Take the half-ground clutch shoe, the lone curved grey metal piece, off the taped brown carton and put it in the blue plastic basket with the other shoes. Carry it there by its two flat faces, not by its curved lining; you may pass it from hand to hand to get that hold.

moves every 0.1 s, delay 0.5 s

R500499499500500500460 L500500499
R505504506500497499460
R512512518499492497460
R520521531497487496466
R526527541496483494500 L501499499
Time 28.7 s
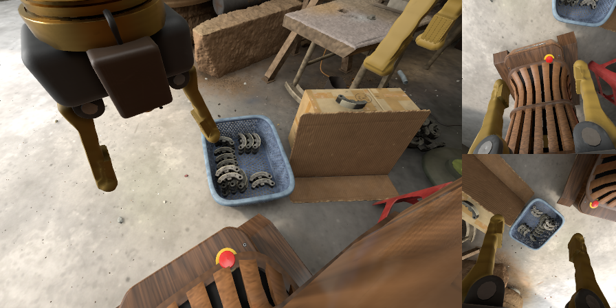C553 R555530313500600500416500446100e559400299 L482543283500600500584500554100e425447258

R530531547496480493500
R531532549497479493500
R531533550497478493500
R531533550497478493500
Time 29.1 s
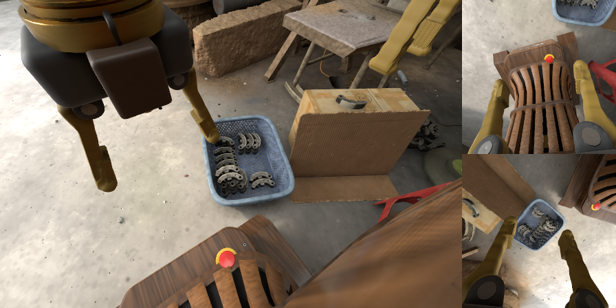C553 R556532316502600499419501442057e558401301 L482544283500600500584500554100e425447258

R531533550497479492500
R531534549497479492500
R531535549497479493500
R530536549497479493500
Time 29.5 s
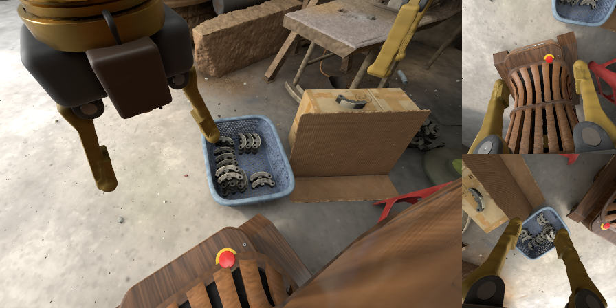C553 R566543331509599495433503425053e561412312 L482543283500600500584500554100e425447258

R530537548497480493500
R529538546497481493500
R526537542497482494500
R523536538498483495500
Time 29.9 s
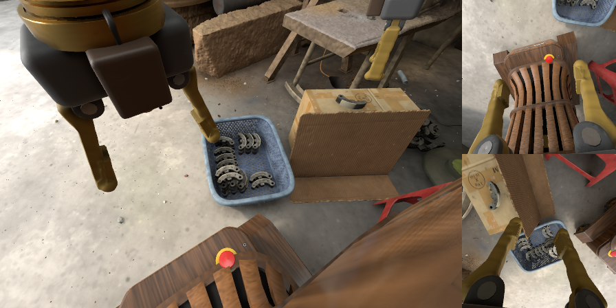C553 R575554348519598494454504411053e564426322 L482543283500600500584500554100e425447258

R520531533499485496500
R517527527499488496500
R512519519499491497500
hold
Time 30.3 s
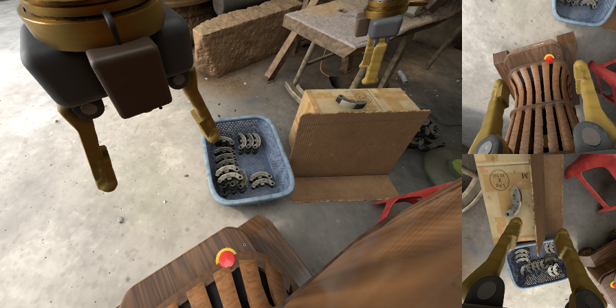C553 R585567364528596495475502403053e568444328 L482543283500600500584500554100e425447258

R502503503
hold
hold
hold
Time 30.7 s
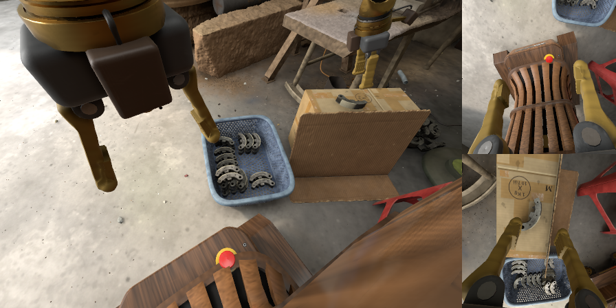C553 R592577375533594497491500400053e571462331 L482543283500600500584500554100e425447258

hold
hold
R500497498
hold
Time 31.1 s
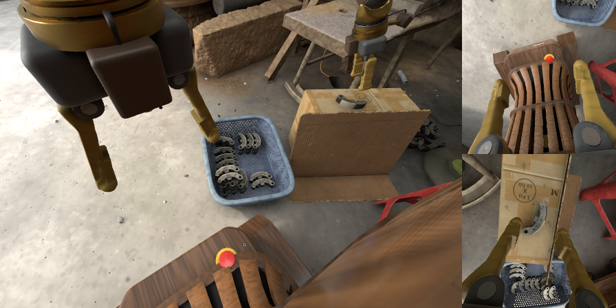C553 R593579377534594497494499400053e571467331 L482543283500600500584500554100e425447258

hold
R500498498
hold
hold
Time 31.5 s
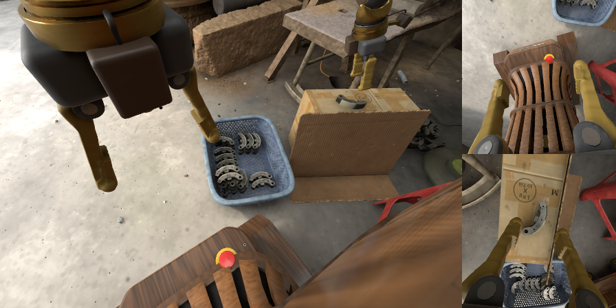C553 R593579377534594498494500400053e571467331 L482543283500600500584500554100e425447258

R502509497
R505520496
R507530496
R507533496
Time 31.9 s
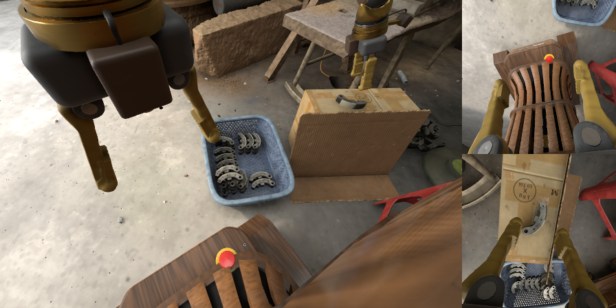C553 R593579377534594498494500400053e571466331 L482543283500600500584500554100e425447258

R506532496
R505528496
R504522497
R503517497
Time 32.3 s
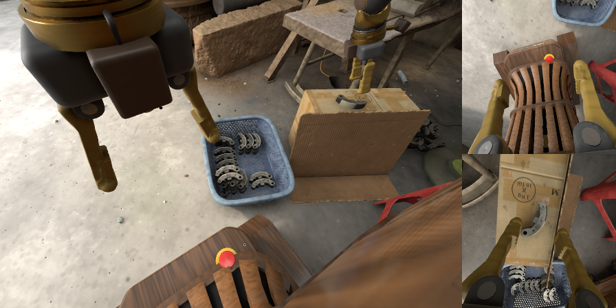C553 R593583377534594498494499400053e571469331 L482543283500600500584500554100e425447258

R502510497
hold
hold
hold
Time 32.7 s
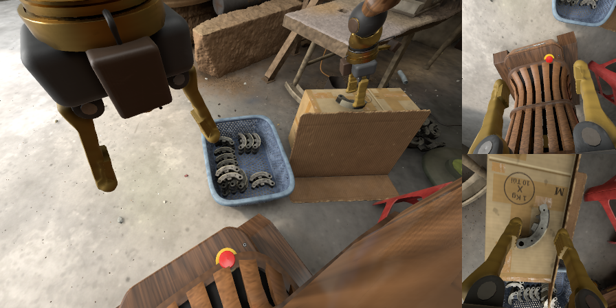C553 R595594376534594497494499400053e571481329 L482543283500600500584500554100e425447258

R500498498500500500460
R500498498500500500460
R500497498501500500460
R500497498501500500461
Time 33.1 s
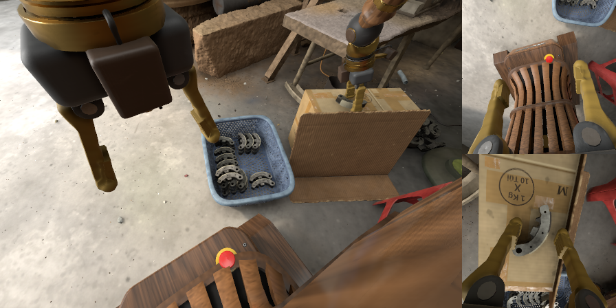C553 R596598376534594498494499400053e571487328 L482543283500600500584500554100e425447258

hold
R500498498500500500500
hold
hold
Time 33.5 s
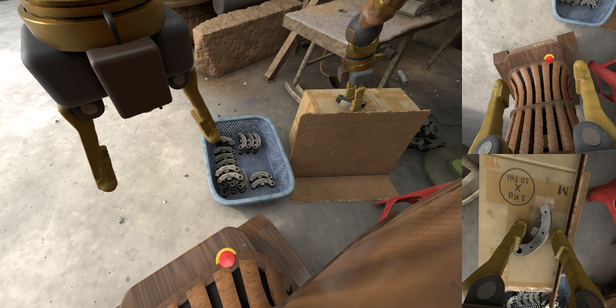C553 R596598376534594497494499400030e571487328 L482543283500600500584500554100e425447258

hold
hold
hold
hold
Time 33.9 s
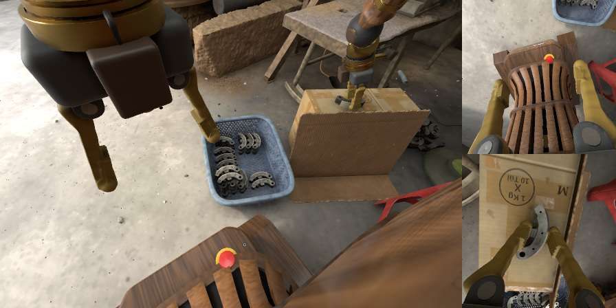C553 R596598376534594498494500400024e571487328 L482543283500600500584500554100e425447258

R499484498 L501501502503501498500
R497470498 L502502506506502495500
R492452498501502501500 L503505511510503491500
R486443495500504501500 L504506515513505488460
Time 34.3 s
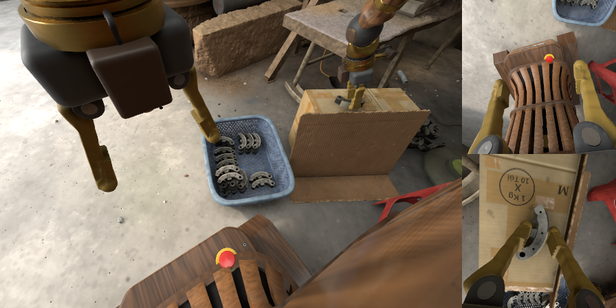C553 R596598376534594498494500400024e571487328 L482543283500600500584500554100e425447258

R478444491500507503500 L505507517515506486460
R471451486500510504500 L505507518517506485460
R464461482500513505500 L505507519517506485474
R459469480500516506500 L506507519518506484500
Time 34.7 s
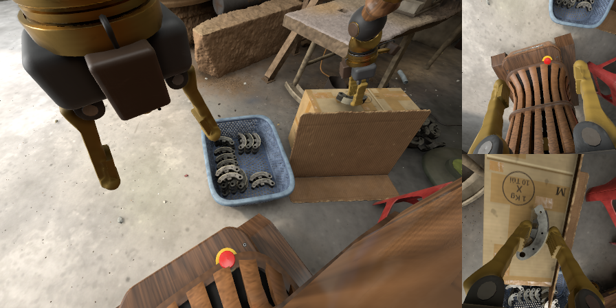C553 R595593376534594498494500400024e571483329 L483544284503600504585495553100e424447257

R456475478500517507500 L506507519518507484500
R454479477500518508500 L506507518518507484500
R452482476501519508500 L505507519518507484500
R451484476501519508500 L505507519518506484500
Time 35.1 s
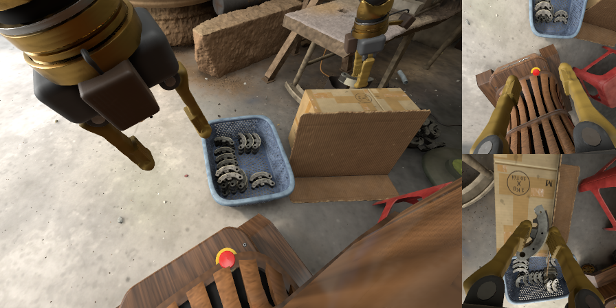C553 R588576373530595496486500401024e570462331 L484546291519596520585474545056e417451254

R449485475501520509500 L505507519518506484500
R448485475500520509500 L506507518518506484500
R446485474500521510500e488488497 L505506519518507484500
R445486473501522510500e487490497 L505506518518507484500
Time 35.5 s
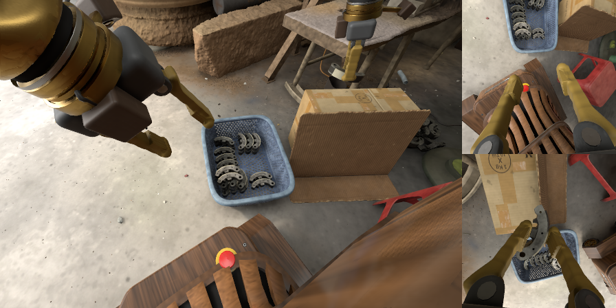C553 R573568366521597492467499405024e567450330 L486549297538585536581451531055e409461250

R444486473501522510500 L505506517517506485500
R444487473501522510500 L504506516516505486500
R444488473501522510500 L504505515515505487500
R444489473501523510500 L503504514514505487500
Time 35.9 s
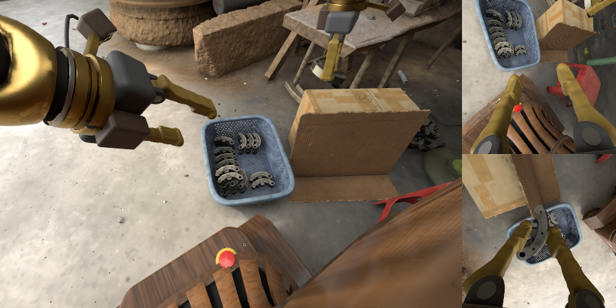C553 R557564359510599489447496415024e562442328 L487551304555568548572432513055e401476243

R444490473500523510500 L503504512513505488500
R444490473500522510500 L503503511512504489500
R445491474501522510500 L503503510512503490500
R446491475501521509500 L503503510511503491500
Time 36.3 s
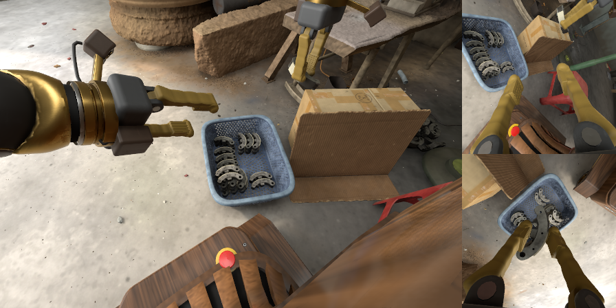C553 R538560350496599490428490431024e558436326 L489553311569548554560420494055e400491236

R451492477501519509500 L503503509510503492500
R457493479501517508500 L502502508508503493500
R465494482501514507500 L502501506506502494500e517509509
R472495486500511505500 L501500504505502495500
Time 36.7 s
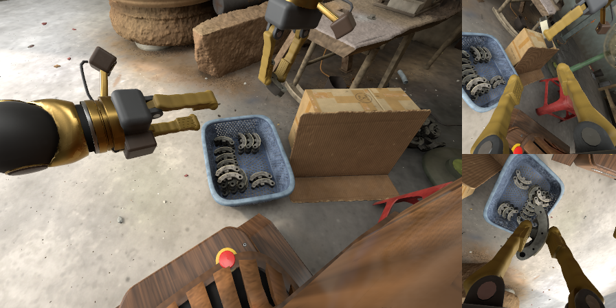C553 R519557341483598494414482452024e552432324 L489555315577530556548415479055e403501233

R482496491500507504500
R491498495500504502500 L501500500
hold
hold
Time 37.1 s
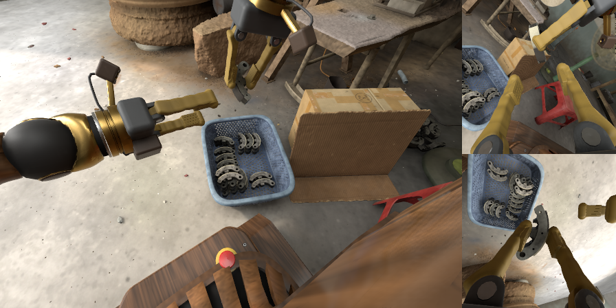C553 R503555334473596500408474471024e544430322 L490556318582517555539414468055e408508233

R501499499
hold
hold
hold
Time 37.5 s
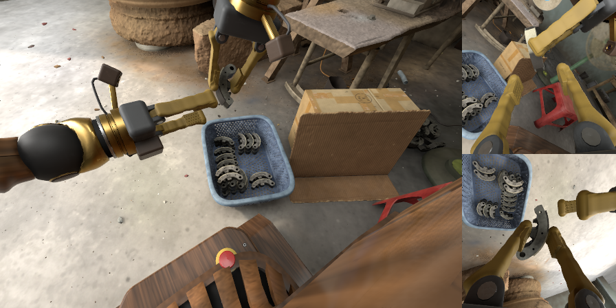C553 R497554331469595502407470479024e541430321 L490557319583512555536414465055e410510234

R502499500 L501498499
hold
hold
R501499499
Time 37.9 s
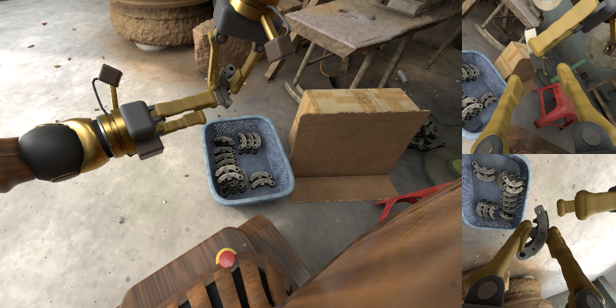C553 R497554331469595502407470479024e541430321 L490557319583512555536414465055e411510234

hold
hold
L508500504
L516501509
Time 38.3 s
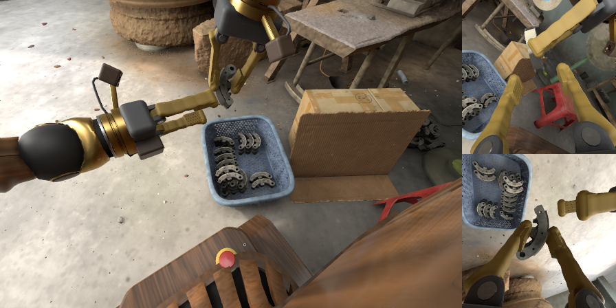C553 R497554331469595502407470479024e541430321 L491556319583512555536414465055e411510234

L521502512
L522502513
L519501511
L516501509
L510500505
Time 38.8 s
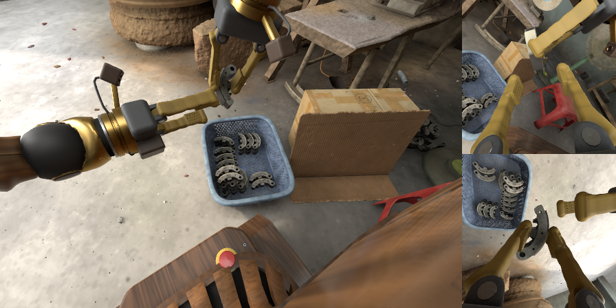C553 R497554331469595502407470479024e541430321 L492557320583512555536414465055e411510234

hold
hold
hold
L501499498501500500460
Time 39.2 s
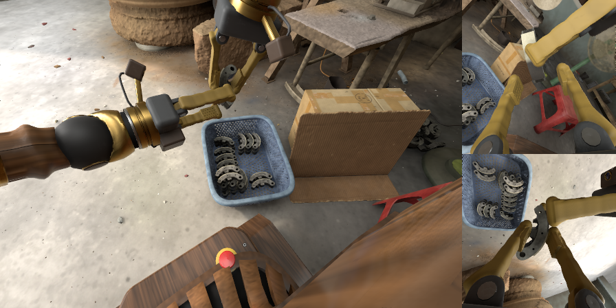C553 R497554331469595502407470479024e541430321 L498557325583512555536414465055e417511239

L501499498501500500460
L501499499500500500460
L500499499500500500460
L500499499500500500475
hold
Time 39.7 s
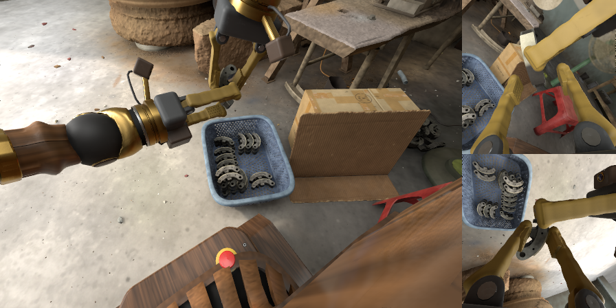C553 R497554331469595502407470479024e541430321 L500558326583512555536414465055e420512240

hold
hold
R501500499500500500533
hold
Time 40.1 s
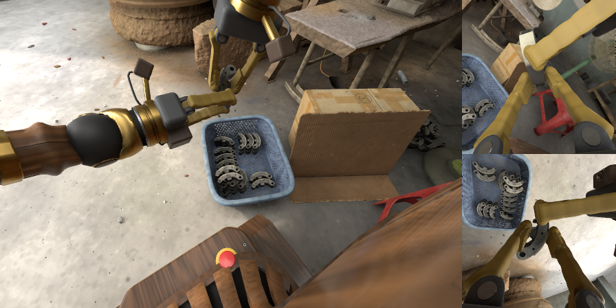C553 R497554331469595502407470479024e541430321 L500558326583512555536414464019e420512240

hold
hold
hold
hold
R500498500500501498500 L501499498501500501500
